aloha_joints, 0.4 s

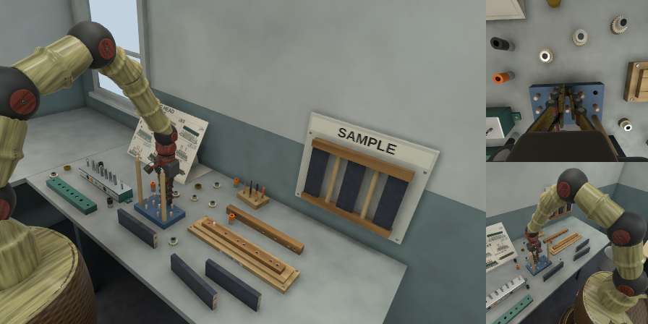R joints 2 28 32 87 0 33 10, 614 -15 49, 0 0 -100, -20 -98 0, 9. Torso joints 250. Base. Camera -219 -688 812, 80 35 -48, 44 -89 9
[0.027, 0.493, 0.552, 1.522, -0.001, 0.574, 0.171, 0.07, 0.250, 0.000, 0.000, 0.000]

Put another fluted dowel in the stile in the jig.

[0.050, 0.414, 0.525, 1.556, -0.003, 0.643, 0.071, 0.05, 0.250, 0.000, 0.000, 0.000]
